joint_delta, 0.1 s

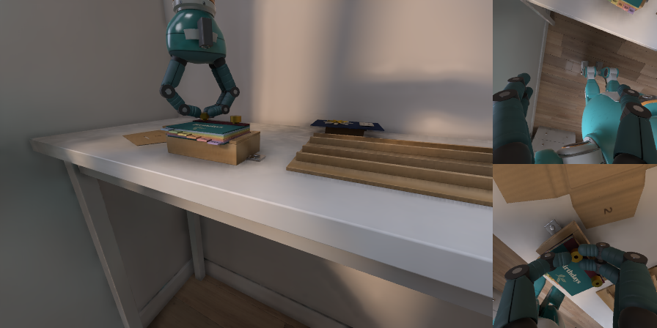R joints 129 11 -79 57 100 -90 121, 495 165 52, 0 0 -100, 68 -73 0, 8, tips 0 -13 128, 12 12 129, -12 12 129. L joints 145 103 -70 141 -43 102 -15, 261 252 204, 0 0 -100, 0 -100 0, 126, tips 0 75 145, 12 -74 147, -12 -74 147. Torso joints 380. Base. Camera 185 20 93, 91 20 -35, 22 -98 0

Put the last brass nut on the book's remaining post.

R513501484496518507791492t500508496i500491494m500494497 L504499503497504504502500 T497 B500500500
